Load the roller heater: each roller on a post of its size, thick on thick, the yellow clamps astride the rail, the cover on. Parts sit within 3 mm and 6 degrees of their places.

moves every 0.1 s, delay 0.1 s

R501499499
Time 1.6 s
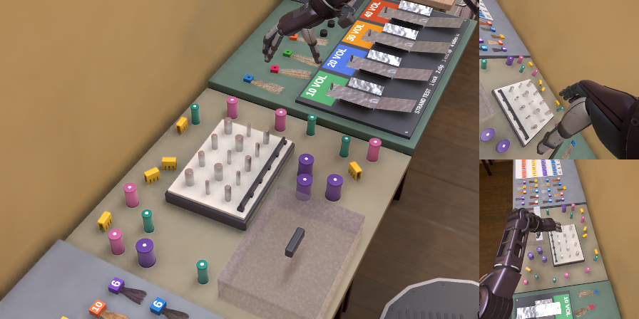C545 R523683502500600500400500510080t513490603i518589604m503590605r489590602l476588586e594638549

hold
Ri501500500r500491501l500498501
Rm501500500r500464495l502480506
Ri502500500m502500500r502447473l505455497
Rr502457456l506449473
Rl503469461
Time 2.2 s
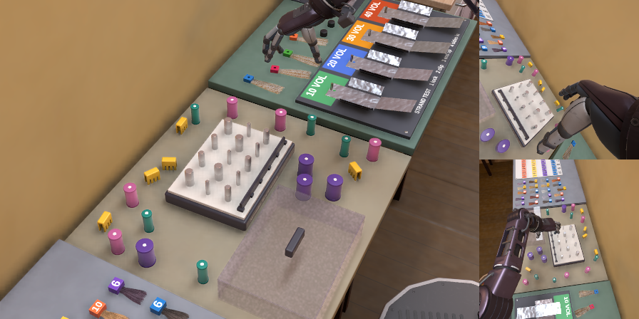C545 R523683503500600500400500510080t513490603i519589604m505590605r490542587l479553589e594638549

Rl502490471
Rl500500486
Rr500501496
Rl500501498 B502504501
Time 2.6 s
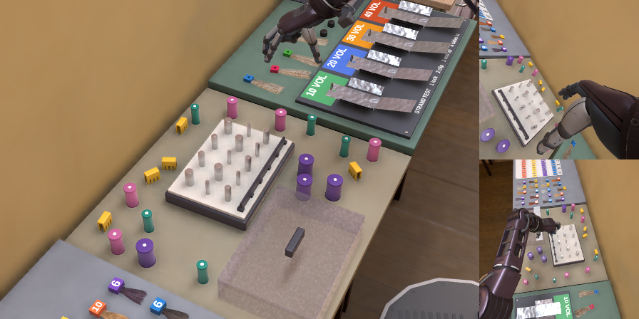C545 R523683503500600500400500510080t513489603i520589604m505590605r491533559l482532553e594638549

Rl500500499 B508514503
B515527505
Rr500500499 B522539508
B526548510
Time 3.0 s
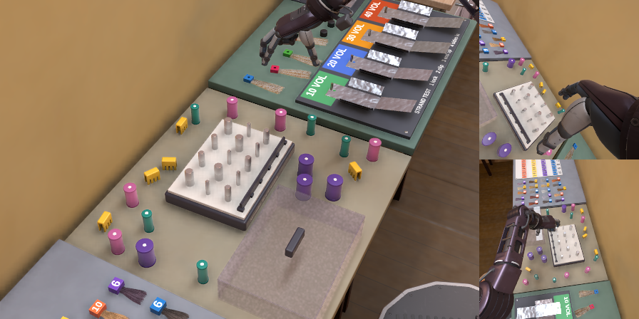C545 R519683495500600499400500509080t513489603i520589604m505590605r491534556l482533550e586638539

B529553511
B529553511
B526548510
B522541509
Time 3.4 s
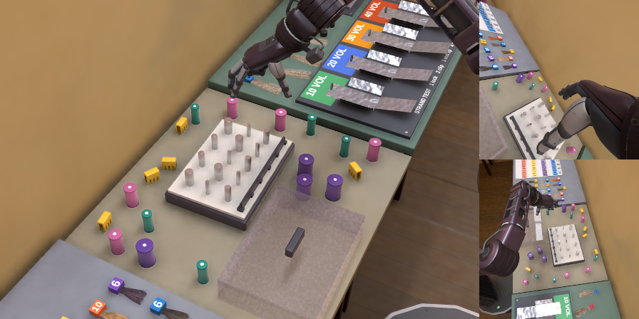C545 R505683472500600500400500506080t513489603i520589604m505590605r491534555l482532550e574638522

R503499502 B516530507
B509517504
hold
hold
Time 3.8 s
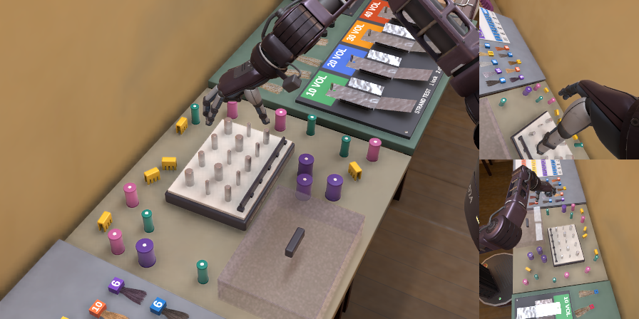C545 R496684456500600500400500504080t513489603i520589604m505590605r491534555l482532550e564638508

hold
hold
hold
hold
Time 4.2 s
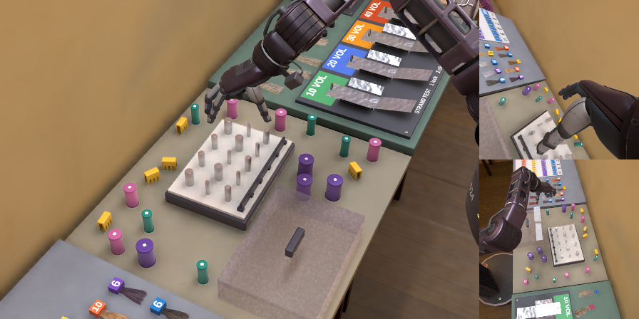C545 R496683458500600500400500504080t513489603i520589604m505590605r491534555l482532550e564639508

hold
hold
hold
hold
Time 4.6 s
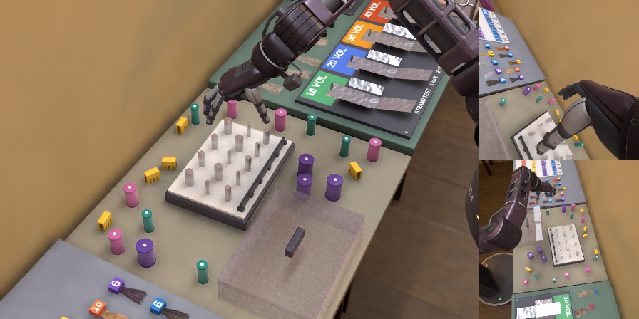C545 R496683457500600500400500504080t513489603i520589604m505590605r491534555l482532550e564639508

R498502494t500505501i500493501m500494500
R495507488t500512501i500485501m500488500
R490517480500501500500t500513501m500488500
R487527474500502500500t500512500i500489500m500488500
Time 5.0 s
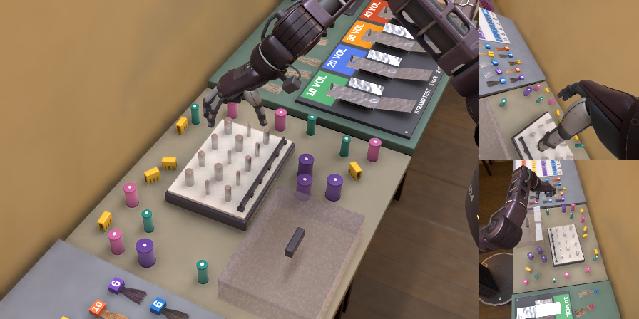C545 R495684455500600500400500504075t513495604i520581606m505584605r491534555l482532550e563639506

R485535469t500512500i500489500m500488500
R483539467500502500500t500512500i500490500m500488500
R483541466t500506500i500498500m500498500e473515468
R483542466500502501500t501520497i499491499m500492498r500500498l501501498e475516466
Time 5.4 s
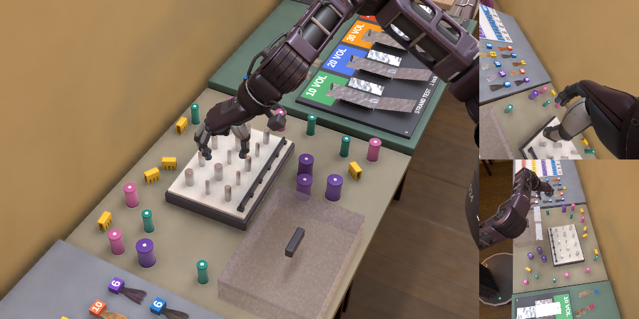C545 R489698443501600500400501507041t513512605i520565605m505567605r491534555l482532550e551644494

R484542467500502501500t500501500i500498500m500498500r501500500l501500500
R484541469t501517496i499488498m500488498r500500499l501500499
R487536474500501501500t499494501i501502500m500500501r500500501l500500501
R490531479500501501500
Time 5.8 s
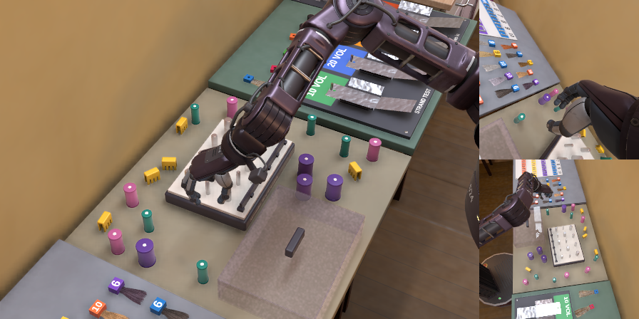C545 R483713433501600500400501509027t513521604i519560605m505562605r492534555l482533549e544650484

R495522486
R497513492
R500506497
hold
